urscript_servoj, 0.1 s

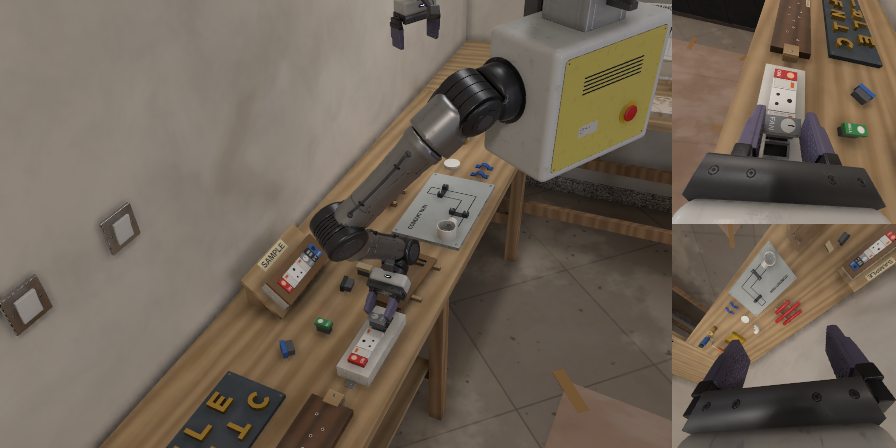R joints 105 8 -85 94 106 -96 88, 444 68 630, 0 0 -100, 0 100 0, 94. L joints 21 47 -89 95 41 -113 10, 153 398 96, -47 75 -47, 85 53 0, 44. Torso joints 600. Base. Camera -789 943 1208, 72 -35 -60, -49 -86 -9
servoj([1.8408, 0.1345, -1.4820, 1.6398, 1.8477, -1.6735, 1.5317]) # right
rq_move(0) # right
servoj([0.3719, 0.8251, -1.5540, 1.6584, 0.7091, -1.9653, 0.1827]) # left
rq_move(137) # left
set_torso([0.600])
set_base([0.000, 0.000, 0.0000])

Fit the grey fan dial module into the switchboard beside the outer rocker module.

servoj([0.3698, 0.8146, -1.5603, 1.6432, 0.6968, -1.9622, 0.1840]) # left
rq_move(167) # left
set_base([0.000, 0.000, 0.0001])
